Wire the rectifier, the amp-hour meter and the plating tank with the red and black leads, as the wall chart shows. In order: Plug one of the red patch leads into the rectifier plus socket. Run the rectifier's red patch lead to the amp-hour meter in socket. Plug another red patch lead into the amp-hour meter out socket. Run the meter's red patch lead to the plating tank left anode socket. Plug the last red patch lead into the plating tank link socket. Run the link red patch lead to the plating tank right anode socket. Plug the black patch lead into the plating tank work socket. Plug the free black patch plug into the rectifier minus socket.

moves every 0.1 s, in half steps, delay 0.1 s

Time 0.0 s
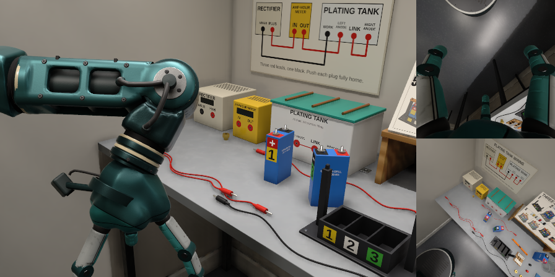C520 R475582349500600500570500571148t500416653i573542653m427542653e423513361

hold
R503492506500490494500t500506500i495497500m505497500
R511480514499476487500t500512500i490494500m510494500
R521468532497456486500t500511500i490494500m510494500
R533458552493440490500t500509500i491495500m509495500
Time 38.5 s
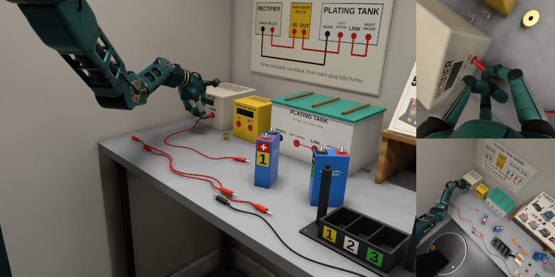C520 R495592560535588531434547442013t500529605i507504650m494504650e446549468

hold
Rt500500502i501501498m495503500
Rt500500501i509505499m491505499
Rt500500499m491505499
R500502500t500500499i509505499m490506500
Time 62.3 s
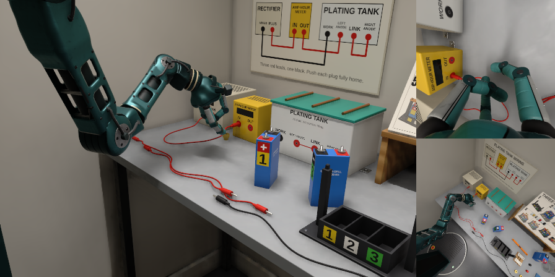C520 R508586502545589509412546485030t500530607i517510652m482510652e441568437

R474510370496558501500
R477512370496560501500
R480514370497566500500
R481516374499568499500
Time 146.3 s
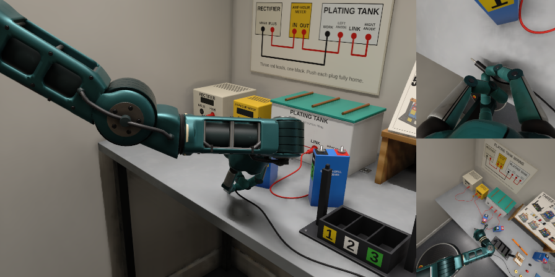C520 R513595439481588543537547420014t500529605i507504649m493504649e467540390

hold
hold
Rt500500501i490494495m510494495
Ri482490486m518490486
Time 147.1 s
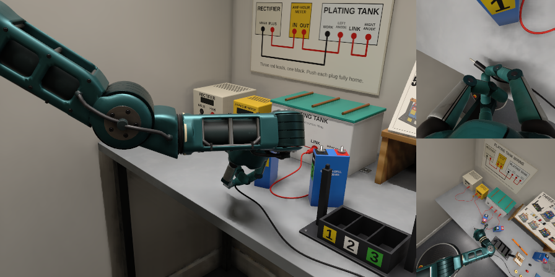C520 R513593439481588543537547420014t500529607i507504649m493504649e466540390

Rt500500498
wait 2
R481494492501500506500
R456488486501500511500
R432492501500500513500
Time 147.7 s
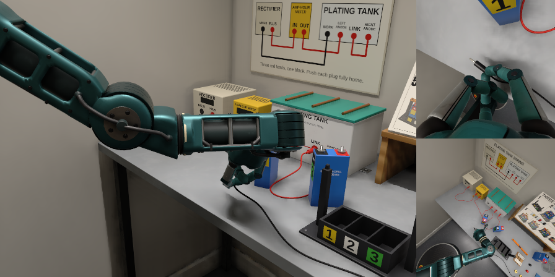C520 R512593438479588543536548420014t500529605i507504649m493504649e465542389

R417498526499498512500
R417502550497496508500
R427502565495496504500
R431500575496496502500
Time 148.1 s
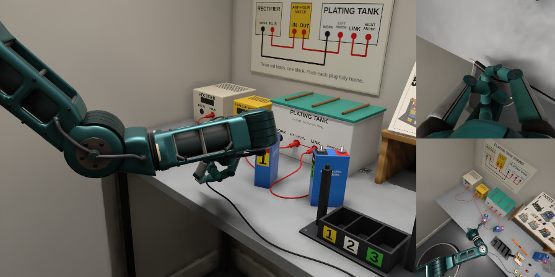C520 R494592444472587541534549420014t500529605i507504649m493504649e451555392

R434500575
R436500575501498497500
R436498575
R436498575
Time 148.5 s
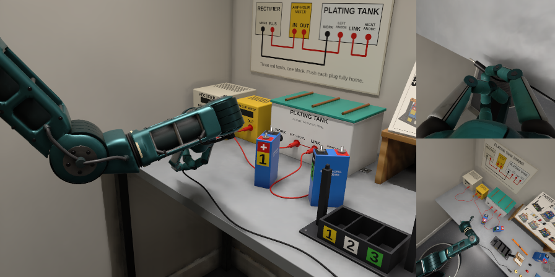C520 R482592458472587539536548420014t500529605i507504649m493504649e443559397

R436498575504498498500
R434500575
R436500575504500498500
R436502575
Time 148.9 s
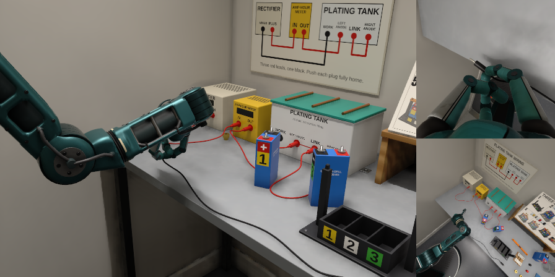C520 R468592474473587540537548421014t500529605i507504649m493504649e435562402

R436502575
R437502576500502500500
R437500576501502497500
R436494575500502496500
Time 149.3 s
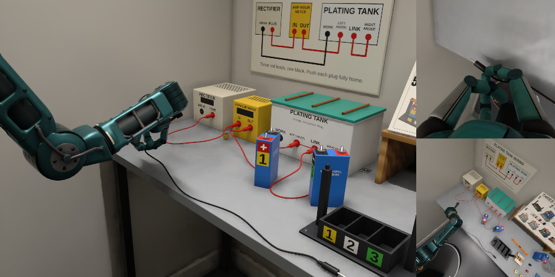C520 R454592490473587540537548420014t500529605i507504649m493504649e429562408

R436490570501502493500
R446488559504504494500
R455490546504504494500
R472492529
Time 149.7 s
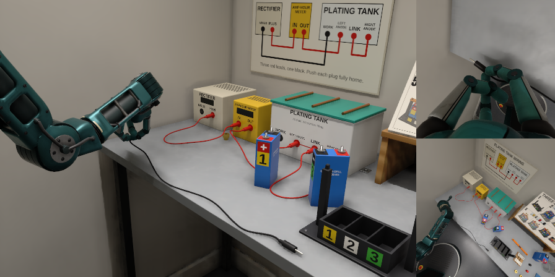C520 R440591506478588542537547420014t500529605i507504649m493504649e423562415

R485494516
hold
hold
hold
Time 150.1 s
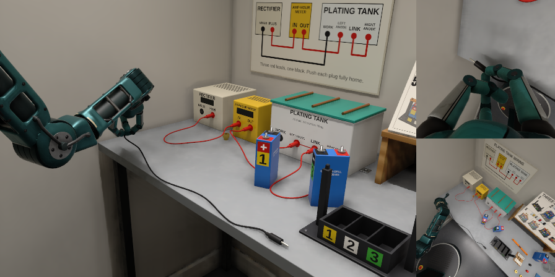C520 R437590509479588542537547420014t500529605i507504649m493504649e422561416

hold
B501500500
B508500500
B521500500
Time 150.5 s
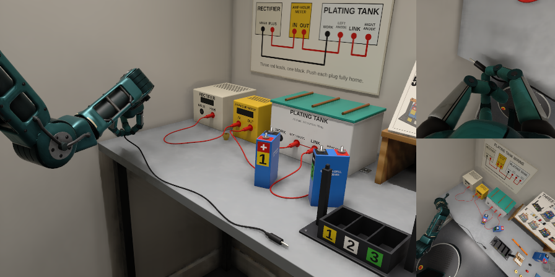C520 R437589509479588542537547420014t500529605i507504649m493504649e422562416

B536500500
B549500500
B557500500
B560500500
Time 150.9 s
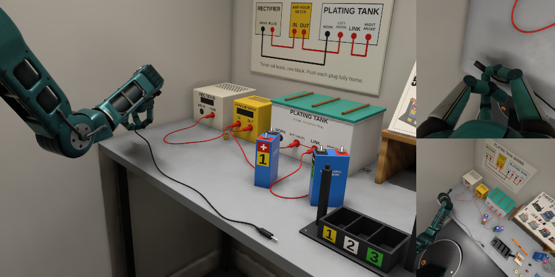C520 R444589524479588543537547420014t500529605i507504649m493504649e428562428

B558500500
B551500500
B541500500
B528500500
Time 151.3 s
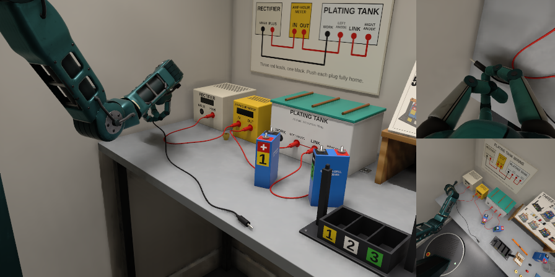C520 R455590548479588542537547420014t500529605i507504649m493504649e440561454

B513500500
hold
hold
hold
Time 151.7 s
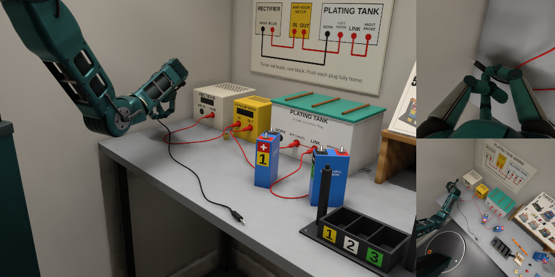C520 R456589550479588542537547420014t500529605i507504649m493504649e441561457

hold
hold
hold
hold
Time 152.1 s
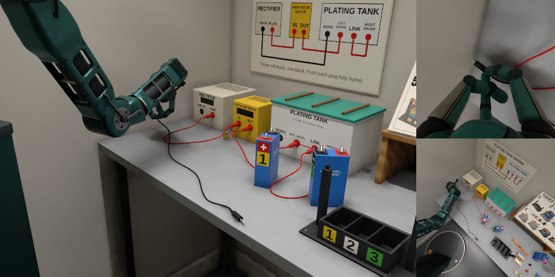C520 R456590551479588542537547420014t500529605i507504649m493504649e441562457

hold
hold
hold
R511482490498504501500
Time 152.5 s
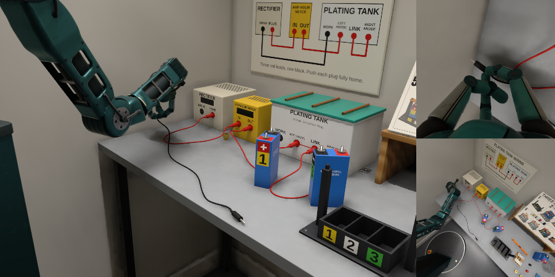C520 R456590550479588542537547420014t500529605i507504649m493504649e441562457

R523464474497510499500
R540468450495520498500
R554484428492528497500
R560496416490534498500
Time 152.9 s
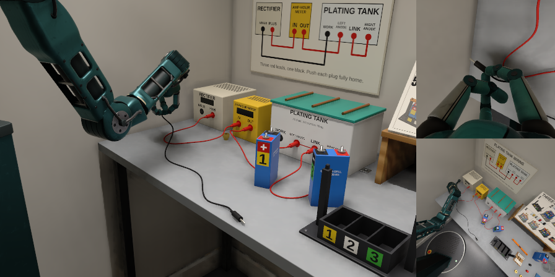C520 R462584543484590542529545415014t500529605i507504649m493504649e441563454

R561504414492536497500
R556506412492536497500
R553506411491538495500
R552504409493540494500
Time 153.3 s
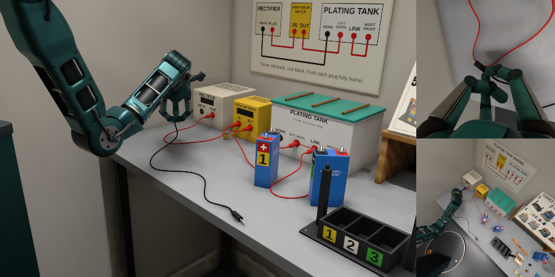C520 R475585524497592539507539408014t500529605i507504649m493504649e439567443

R552502409493542494500
R554502413494546496500
R560500416496548495500
R571500426498550492500
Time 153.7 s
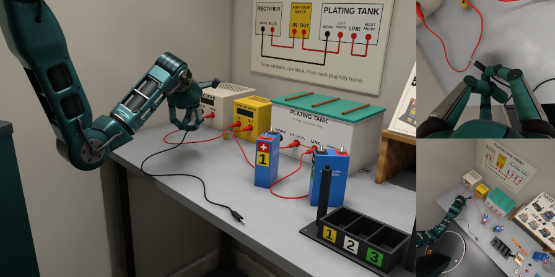C520 R487585505511593534478536409014t500529605i507504649m493504649e433570433

R582502439500550491500
R591506459501546493500
R600510477503540492500
R604512495505534491500
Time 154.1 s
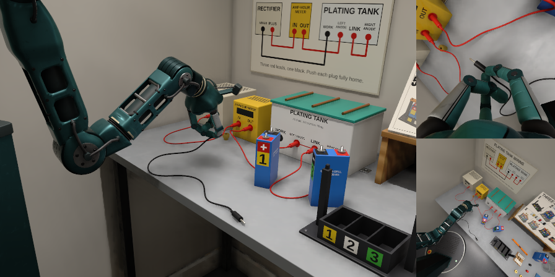C520 R505586493527592529450538422014t500529605i507504649m493504649e432571430

R606514505504530489500
R603516516502524490500
R599518522502518490500
R584516527503512492500
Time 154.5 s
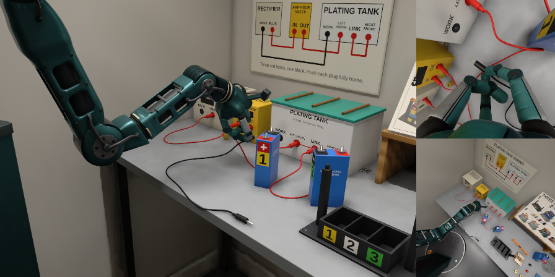C520 R527589495537590524438544435014t500529605i507504649m493504649e441568435

R564516527502508495500
R539512521
R518508514501502497500
R505502506
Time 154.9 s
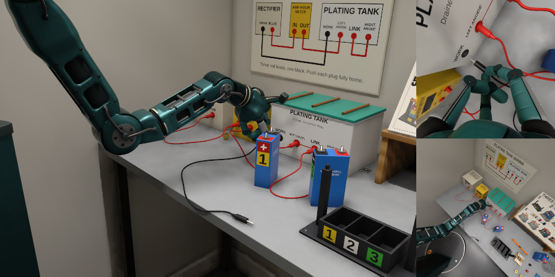C520 R539592499541588523436546439014t500529605i507504649m493504649e450564440

hold
hold
hold
R507504506
R511508510
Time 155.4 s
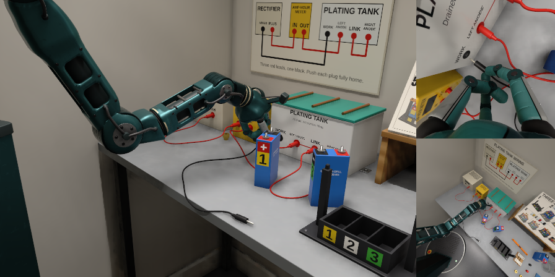C520 R540592500542588523436547439014t500529605i507504649m493504649e450564441

R511504510
R510500506
R507500506
R505500506
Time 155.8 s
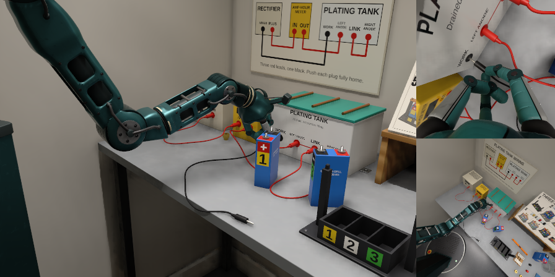C520 R542593501542588523436547439014t500529605i507504649m493504649e452563442

hold
hold
hold
hold
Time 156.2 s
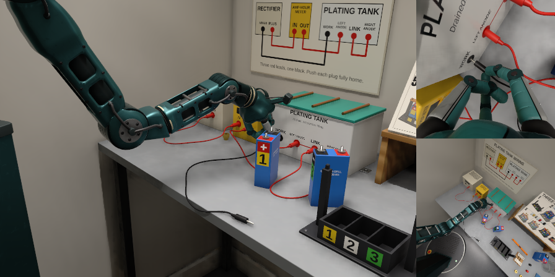C520 R543593502542588523436546439014t500529605i507504649m493504649e453563443

R501496502
R502492504
R505492506
R508494507
R509498509
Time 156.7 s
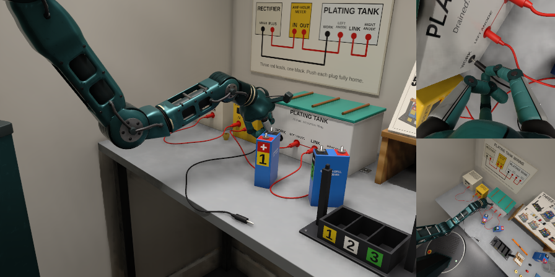C520 R543592502541588523436546439014t500529605i507504649m493504649e453562443

R511498510
R511500510
R511498510
R512496512
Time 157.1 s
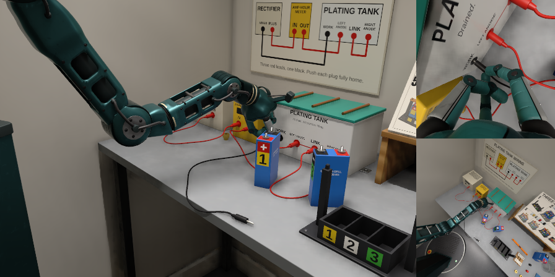C520 R544592503541588523436546439014t500529605i507504649m493504649e455561444

R513496514
R513494514
R512494512
R511496508
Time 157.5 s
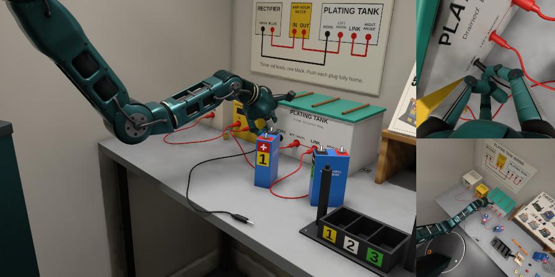C520 R545592504541589523435545439014t500529605i507504649m493504649e456560445

R511498510
R511500510
R511502510
hold
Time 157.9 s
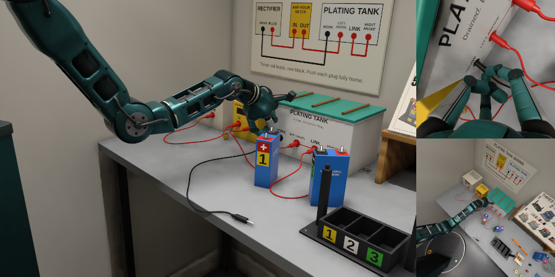C520 R545592504541588523435545439014t500529605i507504649m493504649e456560445

R511500510
hold
hold
hold
R505498506
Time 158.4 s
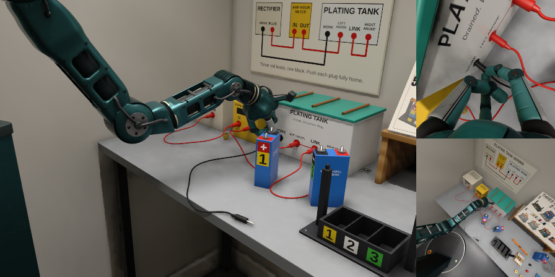C520 R545592504541588523435545439014t500529605i507504649m493504649e456560445

R501498502
R496500497
R493502494
hold
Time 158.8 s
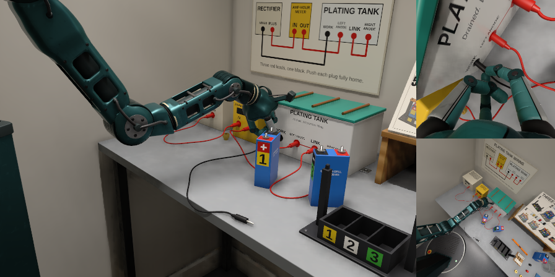C520 R545592504542588523436547439014t500529605i507504649m493504649e455561444

hold
hold
Rt500500502i500500498m499500498
Rt500499500i509505499m491505499
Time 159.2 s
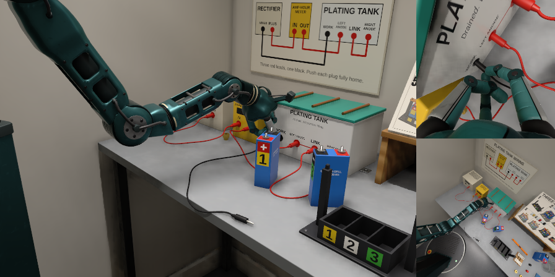C520 R545592504542588524436547439014t500529605i507504649m493504649e455561444

Rt500500499
Rt500500499i509505499m490506499
Ri508505503m492505503
Rt500500501i504502504m496502504
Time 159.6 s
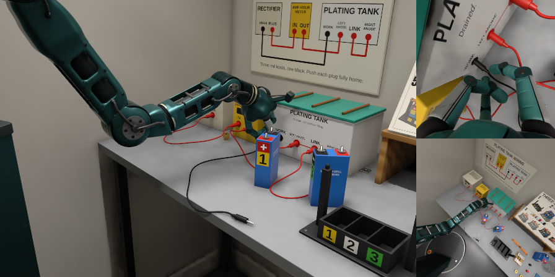C520 R544592504542588524436547439027t500529605i516509647m484509647e454561444

R500500500t500500501i501500504m500500504
Rt500500502m502499503
Ri498499501
hold
